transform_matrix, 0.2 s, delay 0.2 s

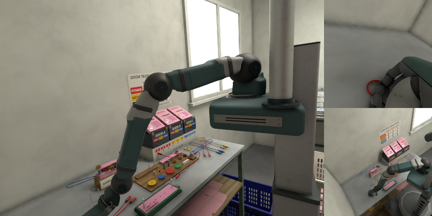R 460 513 -5, -12 33 -94, 90 43 3, 0, tips 19 38 105, 20 51 107, 7 44 66. Camera -76 733 527, 58 -79 -18, -81 -57 -10
matrix: -0.413 0.903 -0.120 0.460 0.842 0.428 0.329 0.513 0.348 0.034 -0.937 -0.005; gripper: 0.000; thumb: 0.019 0.038 0.105; index: 0.020 0.051 0.107; middle: 0.007 0.044 0.066

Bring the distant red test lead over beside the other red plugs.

matrix: -0.412 0.903 -0.121 0.459 0.842 0.428 0.327 0.512 0.348 0.033 -0.937 0.010; thumb: 0.018 0.039 0.104; index: 0.020 0.050 0.106; middle: 0.007 0.044 0.065
